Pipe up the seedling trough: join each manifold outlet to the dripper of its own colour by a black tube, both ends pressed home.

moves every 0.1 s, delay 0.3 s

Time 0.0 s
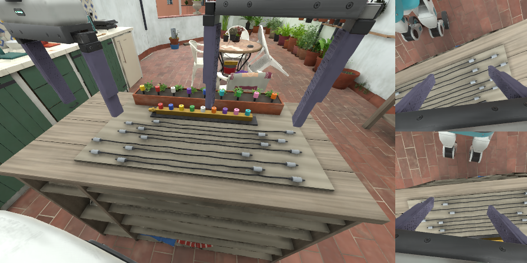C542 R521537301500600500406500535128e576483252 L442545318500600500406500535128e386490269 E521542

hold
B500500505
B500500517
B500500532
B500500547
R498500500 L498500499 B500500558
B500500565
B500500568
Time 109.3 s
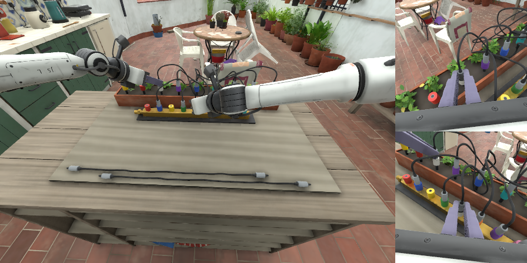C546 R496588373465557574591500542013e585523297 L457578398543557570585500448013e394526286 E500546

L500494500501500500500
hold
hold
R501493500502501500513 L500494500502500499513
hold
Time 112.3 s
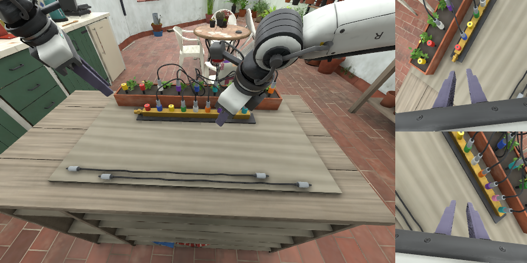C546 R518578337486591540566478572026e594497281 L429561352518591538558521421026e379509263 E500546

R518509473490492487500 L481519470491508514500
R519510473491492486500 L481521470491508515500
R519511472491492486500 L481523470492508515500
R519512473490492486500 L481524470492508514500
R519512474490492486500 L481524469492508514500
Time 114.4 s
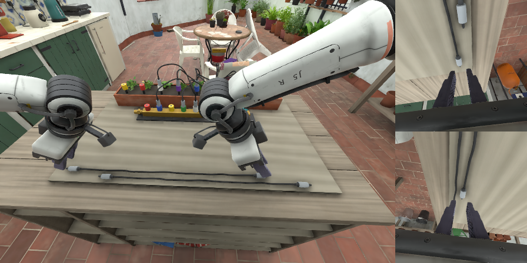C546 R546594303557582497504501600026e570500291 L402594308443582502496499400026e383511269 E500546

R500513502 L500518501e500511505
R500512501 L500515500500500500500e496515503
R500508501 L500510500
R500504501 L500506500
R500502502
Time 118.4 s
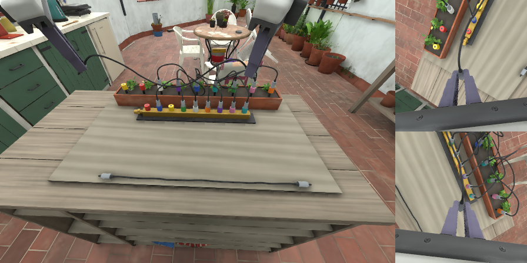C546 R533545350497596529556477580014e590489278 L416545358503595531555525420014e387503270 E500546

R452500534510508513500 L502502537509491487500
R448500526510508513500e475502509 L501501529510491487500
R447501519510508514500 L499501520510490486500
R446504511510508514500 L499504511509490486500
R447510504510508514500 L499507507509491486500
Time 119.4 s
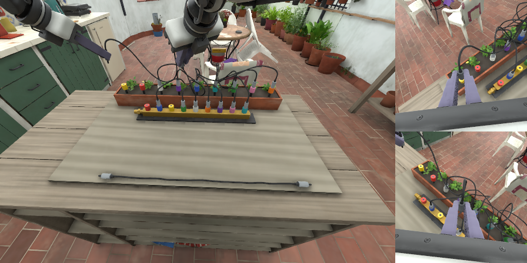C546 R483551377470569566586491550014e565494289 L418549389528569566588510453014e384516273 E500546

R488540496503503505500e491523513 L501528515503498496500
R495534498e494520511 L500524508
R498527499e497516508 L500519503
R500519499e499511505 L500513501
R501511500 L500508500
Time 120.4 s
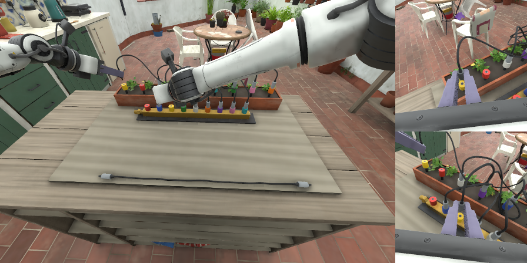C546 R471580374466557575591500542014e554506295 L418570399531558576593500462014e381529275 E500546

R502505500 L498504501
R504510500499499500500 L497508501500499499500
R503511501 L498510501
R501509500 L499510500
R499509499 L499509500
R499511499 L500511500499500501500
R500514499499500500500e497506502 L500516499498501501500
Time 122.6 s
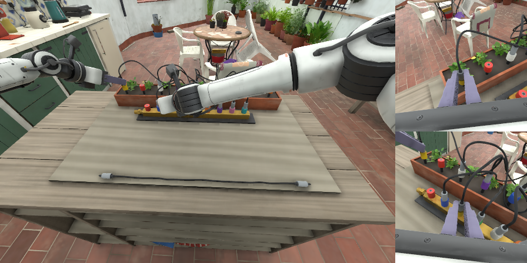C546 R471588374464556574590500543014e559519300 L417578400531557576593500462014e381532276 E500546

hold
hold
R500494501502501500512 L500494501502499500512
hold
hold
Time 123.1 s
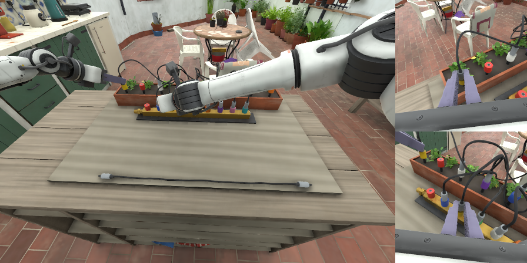C546 R472588373465558573591501542014e559518299 L417578399531558576593499462014e382532274 E500546

R501496500
hold
hold
R500502498 L499501499
R502497493e503494498 L498497494
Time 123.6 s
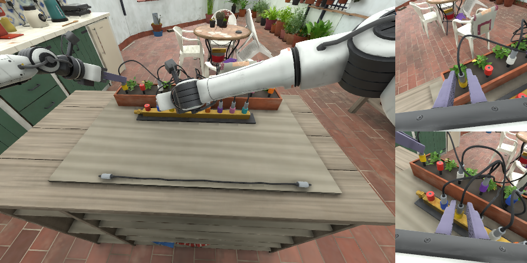C546 R471586374466557575591500542026e559518300 L417576400531556577593500463026e381531275 E500546

R505492488e507488496 L495491487
R509486482499499499500e513482494 L491484478499501501500
R511483477498498497500e515478492 L488479470498502503500
R514485477496496494500e514475490 L489477464496504506500
R517491479493494490500e512472487 L491479461494507509500
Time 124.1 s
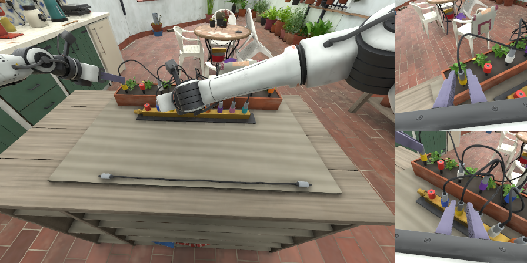C546 R473585371466557575591500542026e561515299 L416574397530556577593500463026e379530272 E500546

R523496480491492488500e512473486 L495483462492509512500
R528499479491492487500 L498488463490509514500
R534499476491492486500 L504492464490510514500
R539500472490491486500 L507497465490510514500
R542501471490491486500 L508500466490510514500
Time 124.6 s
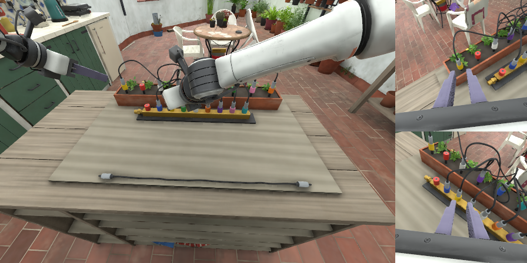C546 R482579359468568566586492550026e569502293 L411563378529566569589509454026e372524259 E500546

R543501470490491486500 L510500468491510514500
R543501470490491486500 L510500468491509514500
R543501470490491485500e521494486 L509501468490509514500e506485503
R544502470490492485500e518495486 L509502468490510514500
R544503471490492485500e518497488 L509504468490510514500
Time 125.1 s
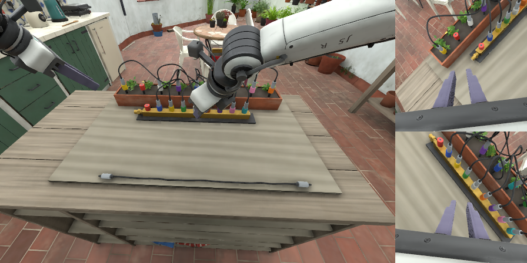C546 R503579345478585548573481566026e583495285 L415561359520583551575521437026e371519257 E500546

R543505471490491485500e517499489 L509508468491509514500
R544507470490491485500e515500490 L510511468491509513500
R544509470490492486500e514500490 L509516468490509513500
R544511471490492486500 L509520468490509514500
R543512471491492485500 L509523468491509514500
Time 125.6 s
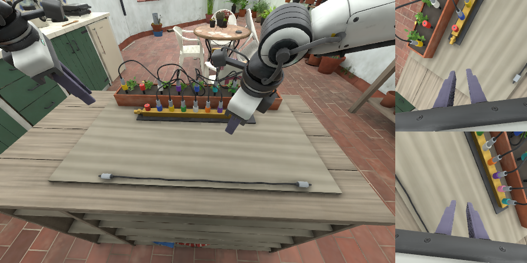C546 R527580328496595530554477581026e594492277 L420563341503594534555527421026e374513258 E500546

R543512470491492485500e513508496 L509524468491509513500
R543512470490491485500e516513497 L509523468491509513500
R543512471490491485500e516516499 L509523468490509514500
R541512474490492486500e513516501 L509524469490509514500
R536512478490492486500e506510503 L509523470491509513500
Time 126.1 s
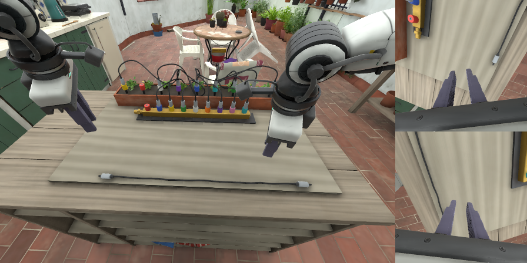C546 R551585312519597514534480592026e603494273 L425574323482597518533523409026e379510263 E500546

R528511483491492485500 L507523474491509513500
R519509489491492486500 L505522480491509513500
R511508494491492488500 L504519487491509513500
R505506498493493490500 L503515493491508512500
R502503499496496493500 L501510497494506508500
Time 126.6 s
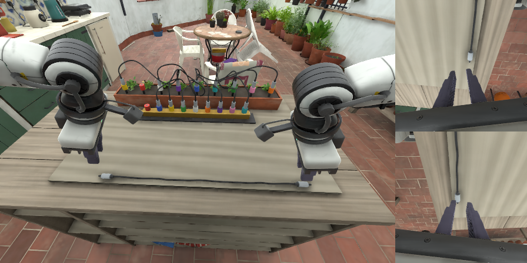C546 R572592299543590502514491599026e607501274 L430587307459591507512513402026e389507275 E500546

R500501500 L500506499496504505500
R500500500500500499500
hold
hold
hold
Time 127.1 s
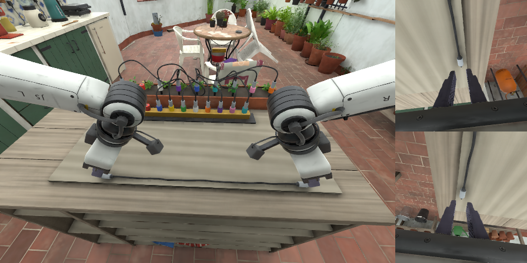C546 R575594297557582498504500600026e599501281 L431594303443582502497500400026e402509285 E500546

R499502501 L500502500500501500500
R499505502500499500500 L500506501
R499510502 L500510502500501500500
R498513502 L500512502500501500500e506504504
R499512501 L500512501
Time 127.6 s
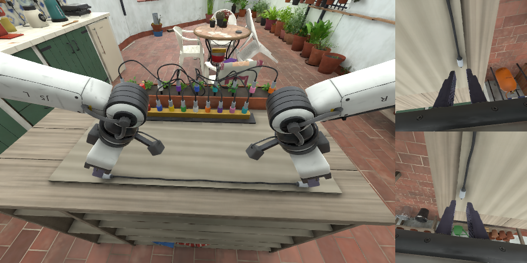C546 R575595297557582498504500600026e599501281 L431594303443582502496500400026e402509286 E500546

R500510501e501510505 L500511500
R500508501e504512504 L500508500
R500505502e504510503 L500505502
R500502503e501507502 L500503504
R500502504 L501502504
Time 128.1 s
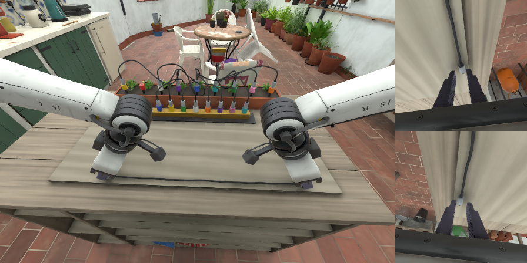C546 R574601298557582498503500600026e598505284 L431600303443582503495500400026e404512288 E500546

R500505504 L501504503
R500508503 L501507502
R500509504 L501508503501501500500
R501506502 L500507503
L500502500
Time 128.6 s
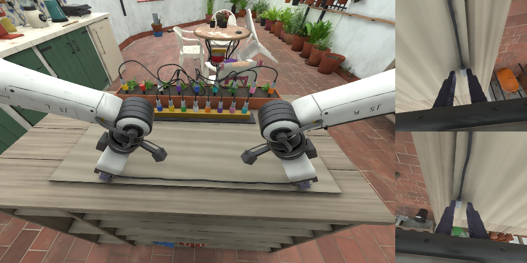C546 R574602299557582498503501600026e598509286 L431602305443582502495500400026e405513289 E500546

hold
hold
R500501500500500500475 L500501500500500500475
hold
hold
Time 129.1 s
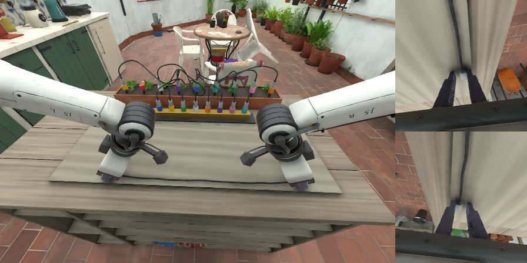C546 R574604300557582498503500600025e598510286 L431604305442582503495500400026e405514289 E500546

hold
hold
hold
R500500499 L500500500
R500494499 L500493500
R498484500 L501484500500500499500
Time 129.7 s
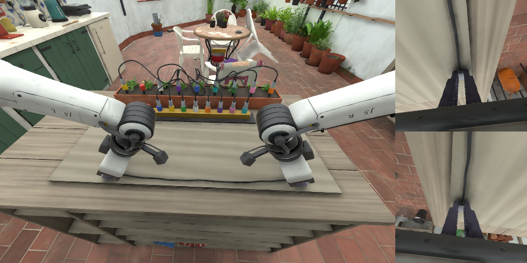C546 R574604300557582499503500600013e598510286 L431604305442582503494500400014e405514289 E500546

R496469500501501502500 L504469500501499498500
R495457501502502504500 L505457500502497496500
R495451500505505507500 L506451499504495492500
R494449500507507510500e521479467 L506449500505493489500e479477473
R494448503508508512500e521483466 L505448503506492488500e479480471
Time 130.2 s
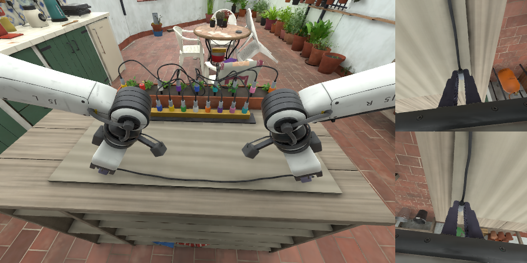C546 R573595300555583499504499600013e600506283 L433594305445583504495502400014e404510287 E500546

R496448508508508512500e520490468 L505449507507492487500e480486473
R497451515508508512500e515494475 L505452516507492487500e484491478
R496455523508509513500e509495483 L506455525507492487500e491493486
R495462533508509513500 L508462535507492487500e498495494
R495469540509508512500 L509469542507492487500e503497501
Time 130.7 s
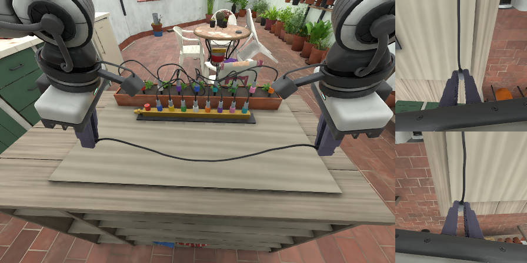C546 R570569301539592504517488598013e611497266 L435569306462592507509512401014e392499272 E500546

R494476545509508512500 L510476548508492487500e506499506
R494483548509508512500 L510483552508492487500e508502510
R493490550510508512500 L511490554508493487500e509505512
R491495552510508512500 L511496555508493486500e509508514
R482499551509508513500 L509499554508492486500e508509514
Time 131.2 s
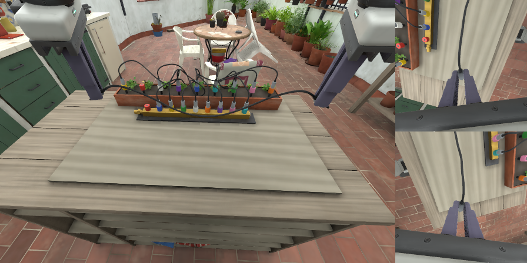C546 R567548322514598515538480590013e613495262 L440548329487598517530520407014e392497270 E500546

R472501548509507512500 L508501552508492487500
R464501544509507510500 L506501547508493489500
R458500539508506510500 L504501541507494490500
R454500535507505509500 L501501536506495491500
R452501532506505508500 L500502533505495492500
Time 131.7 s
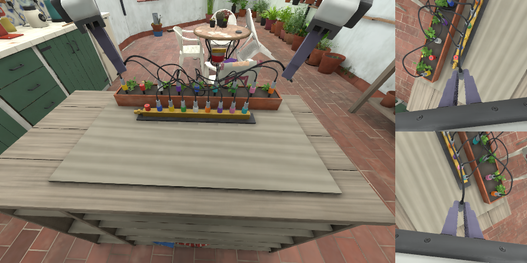C546 R557546349495595530556478580013e608497271 L445546358508595529549522415014e397501278 E500546

R450501528506505508500 L499501529505495492500
R449501524506505508500e471499515 L498500524505495492500
R447501520506505508500e469498513 L497500520505496492500
R446500518506505508500 L497500518505496492500
R446500515505504508500 L496500515505495492500
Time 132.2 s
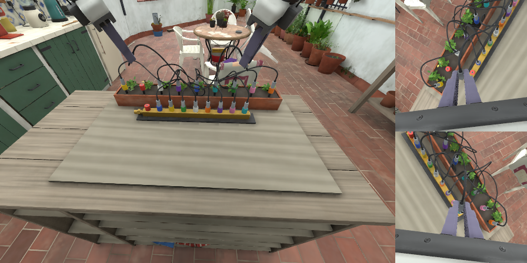C546 R531546367484590541568479571013e593498282 L445546376520590539560520423014e401506283 E500546

R447500513505504508500 L496500512504495492500
R446501509506505508500 L496500508504495491500
R445502506506505508500 L496501505505495491500
R445504504506505508500 L495503502505495492500
R446506502506505508500 L495505502504496492500
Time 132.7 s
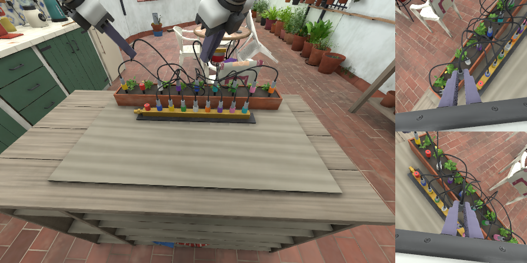C546 R502546375476582551576484562013e575498289 L443545384529582549570517430014e399510284 E500546

R447509501506505508500 L495507504504496491500
R448513501506505508500e464503500 L496509506505495491500e485509491
R450517500506505509500e465504498 L496512509505494490500
R452521498507506510500 L496515513505494490500
R457529496507506510500 L497521517505495490500
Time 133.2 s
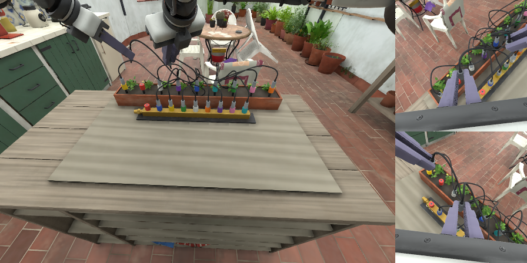C546 R472549377470572562584490553013e556499292 L440548386537572559578510438014e389516279 E500546

R463534496506505509500e473520503 L498524519505495491500
R473537496504503506500e482529508 L499526517504496494500
R483538497502502503500e489532509 L499527514502498497500
R492533498501501502500e496527508 L500524508
R498526499e500521507 L500518503
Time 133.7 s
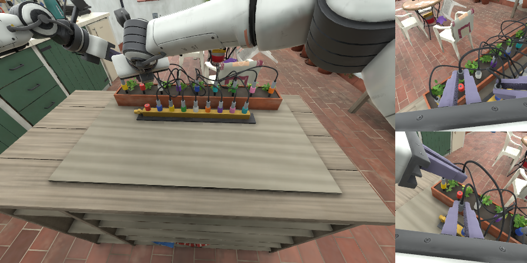C546 R448565375466559573590499544013e537506291 L438559395542559569585501447014e385525277 E500546

R501517499e502514505 L500512500
R501510500 L500507500
R501505500
L500501500
hold
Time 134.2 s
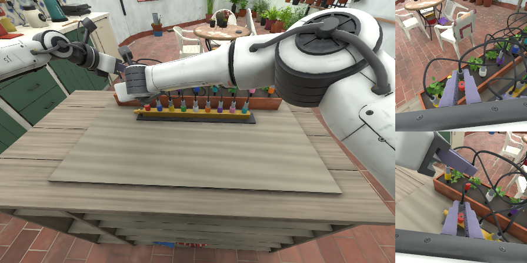C546 R445579374465557574591500542013e534519295 L438569398543557570585500448014e386530279 E500546

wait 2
R503504501 L498505501500499500500
R505508502 L496510502
R504509502 L497511502
R501509500 L499509501
R500510499499500500500 L500509500
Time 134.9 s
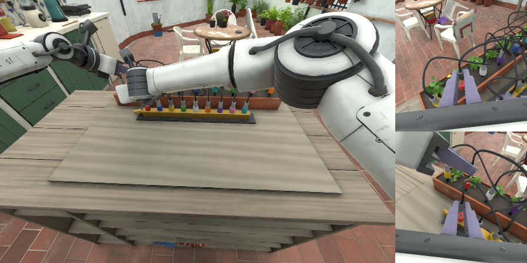C546 R446581374465557574591500542013e535520296 L438570398542557570586500448014e386531279 E500546

R500511499 L500511500499500500500
R500514499499500499500e498511502 L500516499497500500500
R500519498497499499500e502518504 L499523498496502501500
R500525497496494498500 L498529498495507502500
R500527497495488498500 L497533498494512503500
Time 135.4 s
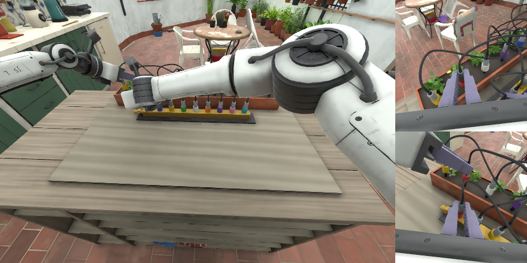C546 R447585375465558574591501542013e535523297 L437575399542557570586500449014e386534280 E500546

R501528497494485497500 L497533498494516503500
R501526498494486497500 L497531498494516503500
R501524498495498497500 L497528498494504504500
R501524498495510497500 L497529498493490504500
R500523497495515497500 L497529498493485504500
